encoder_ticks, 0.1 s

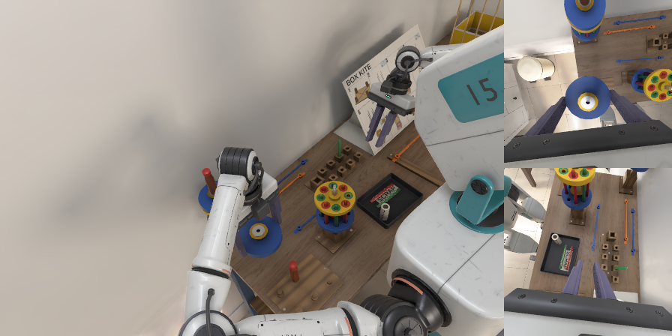R joints 114 56 -116 97 -57 70 -60, 472 -216 923, -1 41 -91, 100 4 1, 26. L joints 128 59 -103 110 -65 102 58, 388 281 1037, 0 0 -100, 11 -99 0, 105. Torso joints 296. Base. Camera -44 459 1806, 60 -28 -75, -59 -79 -17
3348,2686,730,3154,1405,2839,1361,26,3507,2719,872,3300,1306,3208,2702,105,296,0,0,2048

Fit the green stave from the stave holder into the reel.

3359,2535,716,3015,1385,2891,1368,26,3506,2720,872,3300,1307,3207,2701,95,297,0,0,2048
